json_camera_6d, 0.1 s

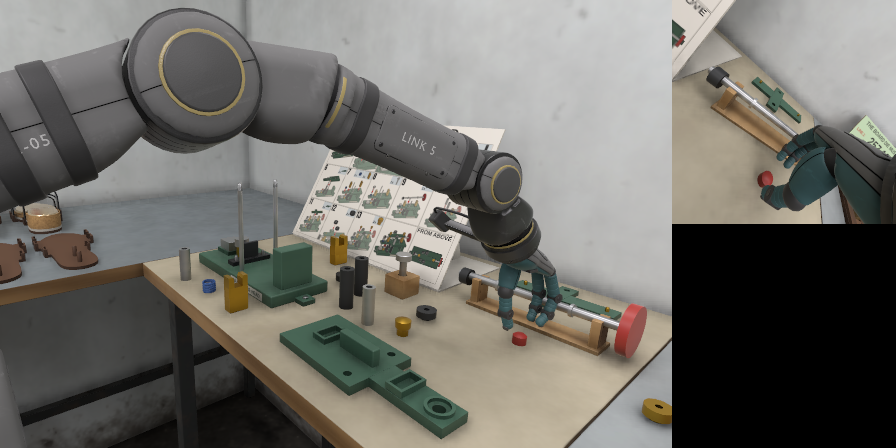R 243 123 590, -3 97 25, 90 -8 42, 34, tips 13 16 104, 18 63 105, 3 63 105. Base. Camera 1117, 3 -97 -25
{"arm": {"position": [0.243, 0.123, 0.590], "rotation": [-0.426, -0.239, 0.872, 0.904, -0.082, 0.419], "gripper": 0.034, "thumb": [0.013, 0.016, 0.104], "index": [0.018, 0.063, 0.105], "middle": [0.003, 0.063, 0.105]}, "base": [0.000, 0.000, 0.000]}

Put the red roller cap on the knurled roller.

{"arm": {"position": [0.242, 0.141, 0.594], "rotation": [-0.426, -0.240, 0.872, 0.904, -0.083, 0.419], "gripper": 0.034, "thumb": [0.013, 0.016, 0.104], "index": [0.018, 0.062, 0.105], "middle": [0.003, 0.063, 0.105]}, "base": [0.000, 0.000, 0.000]}
